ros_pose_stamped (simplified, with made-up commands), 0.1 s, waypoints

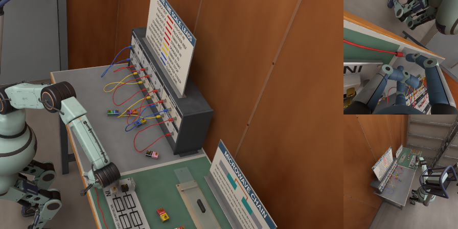R 245 -404 35, -4 58 -82, -4 81 58, 31, tips 0 28 103, 18 11 147, -18 10 146. Base. Camera -18 -1400 1418, 36 64 -68, 92 -36 16
pose: {position: {x: 0.2454, y: -0.4044, z: 0.0353}, orientation: {x: 0.027, y: -0.952, z: -0.304, w: 0.014}}
gripper: {position: 0.0310}
thumb: {thumb_x: 0.0000, thumb_y: 0.0281, thumb_z: 0.1026}
index: {index_x: 0.0184, index_y: 0.0108, index_z: 0.1470}
middle: {middle_x: -0.0185, middle_y: 0.0101, middle_z: 0.1464}
base: {forward: 0.0000, left: 0.0000, turn_left: 0.000}

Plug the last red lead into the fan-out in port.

pose: {position: {x: 0.2454, y: -0.4045, z: 0.0343}, orientation: {x: 0.024, y: -0.954, z: -0.298, w: 0.019}}
gripper: {position: 0.0301}
thumb: {thumb_x: 0.0000, thumb_y: 0.0280, thumb_z: 0.1027}
index: {index_x: 0.0190, index_y: 0.0101, index_z: 0.1462}
middle: {middle_x: -0.0184, middle_y: 0.0101, middle_z: 0.1464}
base: {forward: 0.0003, left: 0.0000, turn_left: 0.000}
